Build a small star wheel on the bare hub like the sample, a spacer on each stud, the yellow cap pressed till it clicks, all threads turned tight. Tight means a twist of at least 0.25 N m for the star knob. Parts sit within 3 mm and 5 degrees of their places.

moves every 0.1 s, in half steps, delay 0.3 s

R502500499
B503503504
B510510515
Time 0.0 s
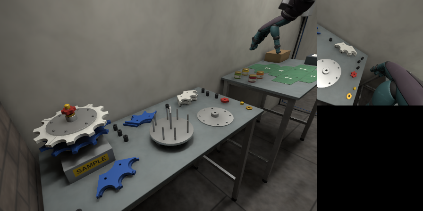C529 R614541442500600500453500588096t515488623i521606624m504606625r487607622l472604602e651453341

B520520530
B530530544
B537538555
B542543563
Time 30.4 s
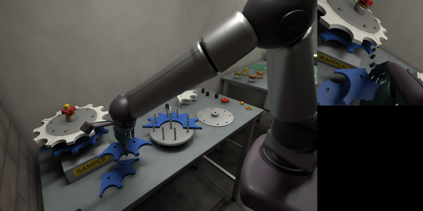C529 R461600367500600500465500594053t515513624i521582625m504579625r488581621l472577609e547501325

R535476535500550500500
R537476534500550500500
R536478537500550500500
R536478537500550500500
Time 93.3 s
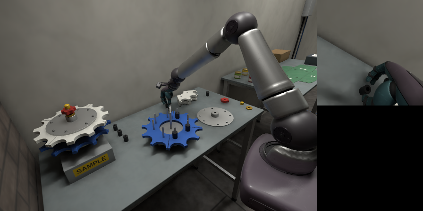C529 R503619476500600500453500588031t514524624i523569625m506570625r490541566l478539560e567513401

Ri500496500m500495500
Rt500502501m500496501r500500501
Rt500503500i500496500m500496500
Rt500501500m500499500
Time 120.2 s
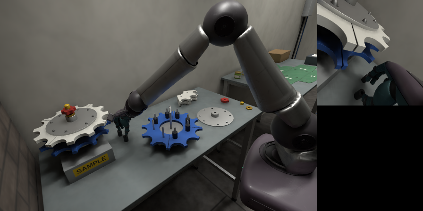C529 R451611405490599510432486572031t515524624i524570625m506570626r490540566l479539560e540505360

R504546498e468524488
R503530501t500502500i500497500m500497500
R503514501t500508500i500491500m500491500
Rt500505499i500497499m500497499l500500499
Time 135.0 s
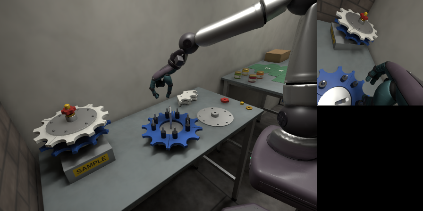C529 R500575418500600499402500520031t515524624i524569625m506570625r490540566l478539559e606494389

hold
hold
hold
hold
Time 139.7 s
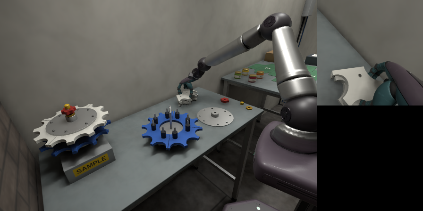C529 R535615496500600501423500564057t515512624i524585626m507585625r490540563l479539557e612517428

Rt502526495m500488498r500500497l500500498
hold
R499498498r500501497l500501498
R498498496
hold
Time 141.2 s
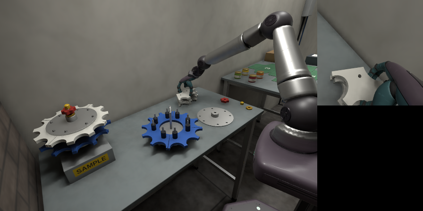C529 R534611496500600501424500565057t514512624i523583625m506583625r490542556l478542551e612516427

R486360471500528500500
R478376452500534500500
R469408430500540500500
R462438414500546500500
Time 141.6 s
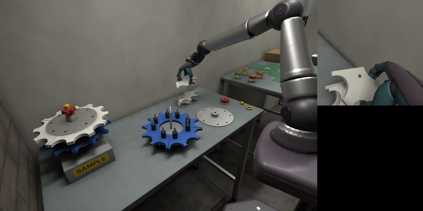C529 R534589495500600501431500572057t514512624i523583625m506583625r490542556l478542551e612507418

R459460404500550500500
R457468401500550500500
R457472401500550500500
R457472401500550500500
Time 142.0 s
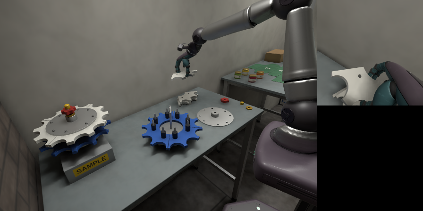C529 R529575484500600500448500585057t514512624i523583625m506583625r490542556l478542551e605497403

R458472402500552500500
R457472401500552500500e474494464
R457474401500552500500
R457474401500550500500
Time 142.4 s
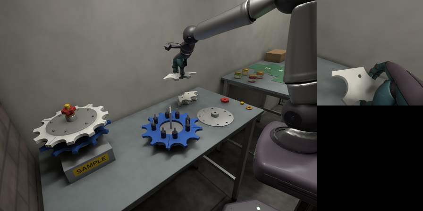C529 R521571468500600500473500596057t514512624i523583625m506583625r490542556l478542551e597492389

R457474401500550500500
R457472401500550500500
R457474401500550500500
R457474401500550500500
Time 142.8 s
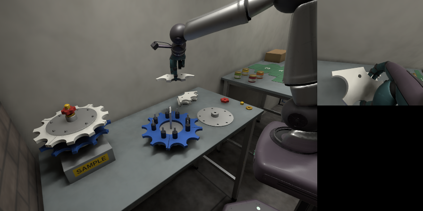C529 R514567452500600500501500600057t514512624i523583625m506583625r490542556l478542551e593492384

R457474401500550500500
R457474401500550500500
R457474401500550500500
R457476401500550500500
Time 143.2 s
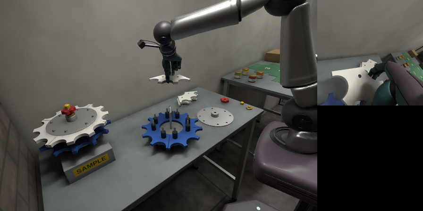C529 R507563437500600501529499596057t514512624i523583625m506583625r490542556l478542551e586493382

R457476401497550499500e424534498
R458480402497550499500e423538497
R461512408497546499500e425540496
R465550415500540500500e428542494
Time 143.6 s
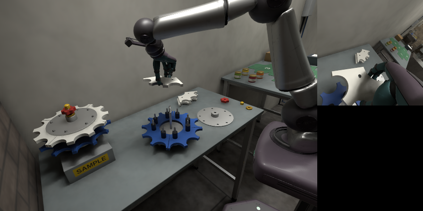C529 R500559421500600501554499584057t514512624i523583625m506583625r490542556l478542551e575496381

R469592426500530500500
R474616439500522500500
R481630449500516500500
R483632457498514501500
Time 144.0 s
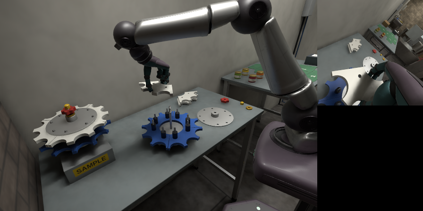C529 R493562406501600500573499568057t514512624i523583625m506583625r490542556l478542551e564502380

R488618466
R493594474498506501500
R499558485
R501528493500502500500i500485499m499488498r500501500
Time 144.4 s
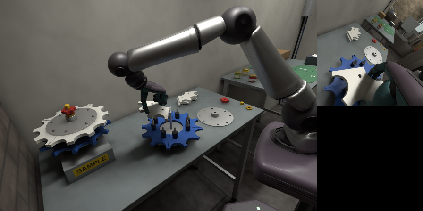C529 R489582397501600500579499561057t514512624i523583625m506583625r490542556l478542551e555508380

hold
hold
hold
hold
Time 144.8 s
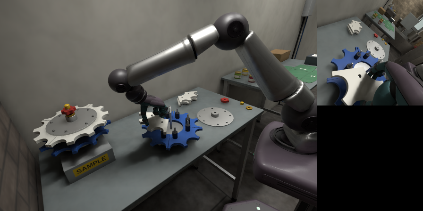C529 R488592395501600500581499559057t514512624i524583625m506584625r490542556l478542551e551512379

hold
hold
R504498503
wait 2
R503504501e498504508
R502512499501502502500
R502522499
R502528499
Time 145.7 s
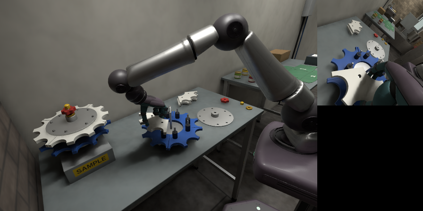C529 R488593395501600500581499559057t514512624i524583626m506584625r490543556l478542551e550512379

R503534501
R503538501
R503530501
hold
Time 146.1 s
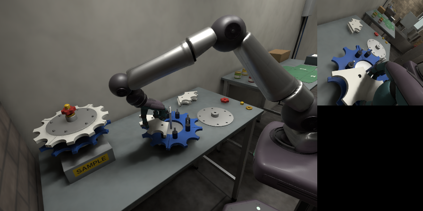C529 R488596395501600501581499558057t514512624i524583626m506584625r490543556l478542551e549513380

hold
hold
hold
hold
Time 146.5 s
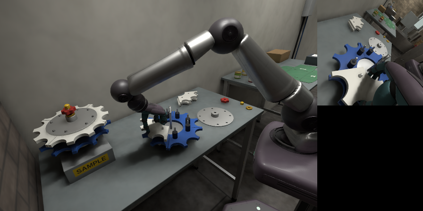C529 R488601395501600501581499558057t514512624i524584626m506584625r490543556l478542551e548515381

Rt502519498i500489499m499491499
R503496501t500505500i500497500m500497500
Rt500499500i500501500m500501500
Rt500497500i500504500m500503500
R500496500t500494500i500505500m500505500
R502492499t501492500i500507500m500507500r500499504l500500503
R502472499t501495500i500503500m500503500l500499503
R503446501500498500500t501499500i499500500r500498507l501498506
R505408504500492500500t500501500i500498500l500499503
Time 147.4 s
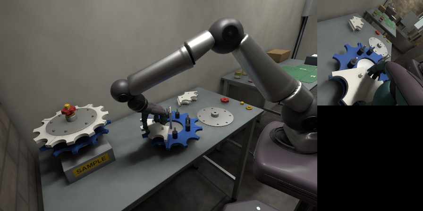C529 R488601395500600501581499558064t514508624i524587626m506587625r490543556l478542551e548515381

R508384510500484500500i500499500m500499500r500499505e538464495
R517382527500474500500r500500502l500500502
R526402547500464500500r500500502
R538446573500456500500
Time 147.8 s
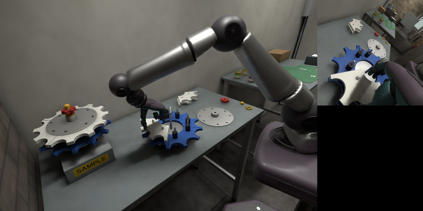C529 R488594395501600501581499559071t515504624i524590626m506590625r490540563l478540556e550513380

R544486585500452500500
R548516597500450500500l501500501
R550528600500450500500
R551532602500450500500l500499501
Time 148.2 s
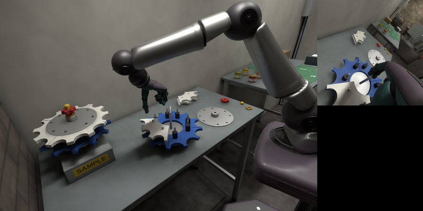C529 R491578401500600500569500572071t515504624i524589626m506590625r490540566l478540558e559505380

R551532602500450500500l500499501e564474522
R550532600500450500500e562478521
R550532600501448502500e559482520
R550532600503448501500
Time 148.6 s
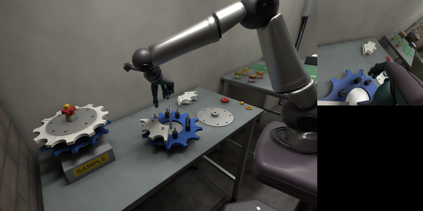C529 R498581417500600500547500588071t515504624i524589626m506590625r490540566l479540559e570499383

R553532601503448501500
R553534601500450500500
R551534602500450500500
R551534602500450500500
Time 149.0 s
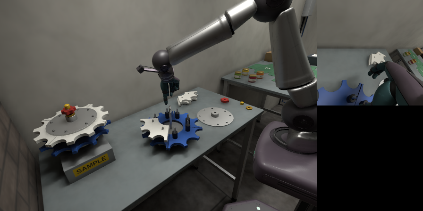C529 R505587433500600500520500598071t515504624i524589626m506590625r490540566l479539560e580496386

R550532600501450502500
R550532600501450502500
R550532600501450502500e541514558
R550534600501448502500
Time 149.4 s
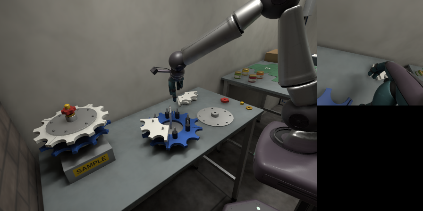C529 R513592449501600500492500600071t515504624i524589626m506590625r490540566l479539560e587495389

R551534602501448502500
R551534602501448502500
R550532603501450502500
R552532608501450502500
